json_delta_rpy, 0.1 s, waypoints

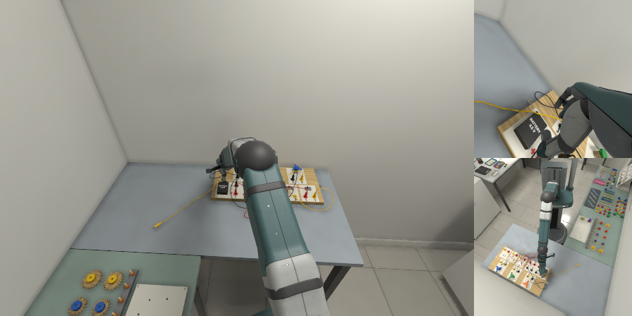R 762 -74 128, 2 1 -100, 99 -15 1, 33, tips 15 14 109, 16 80 110, 6 43 74. Base. Camera 19 141 873, 72 -29 -63, -37 -93 0

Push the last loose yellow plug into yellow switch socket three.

{"arm": {"position": {"x": -21.5, "y": 100.9, "z": -3.6}, "rotation": {"roll": -0.6, "pitch": 0.4, "yaw": 9.0}, "thumb": {"thumb_x": 0.3, "thumb_y": 0.2, "thumb_z": 0.4}, "index": {"index_x": 0.0, "index_y": 0.2, "index_z": 0.0}, "middle": {"middle_x": 0.0, "middle_y": 0.2, "middle_z": -0.5}}}
